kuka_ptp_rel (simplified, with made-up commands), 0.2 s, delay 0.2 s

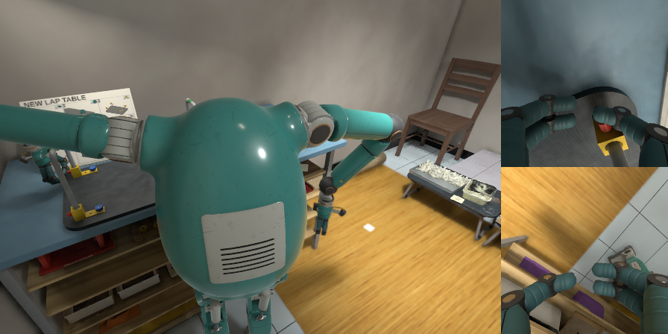R joints 23 82 -83 115 -151 37 104, 138 -413 603, -1 -1 -100, -84 54 1, 18, tips 0 -18 130, 12 17 131, -12 17 131. L joints 70 98 -86 73 -53 65 -28, 404 586 878, 7 -22 -97, 98 -14 10, 18, tips 0 18 129, 12 -17 130, -12 -17 131. Torso joints 468. Base. Camera -604 87 1466, 82 -20 -54, -25 -97 -1

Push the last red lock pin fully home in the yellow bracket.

R: PTP_REL {A1 0.01, A2 -0.01, A3 0.02, A4 0.11, A5 -0.03, A6 0.16, A7 0.06}
L: PTP_REL {A1 -0.12, A2 -0.65, A3 0.22, A4 -2.35, A5 0.56, A6 1.11, A7 -1.46}
L: GRIP(18.5)
L: SET_thumb({thumb_x 0.0, thumb_y -0.8, thumb_z 0.9})
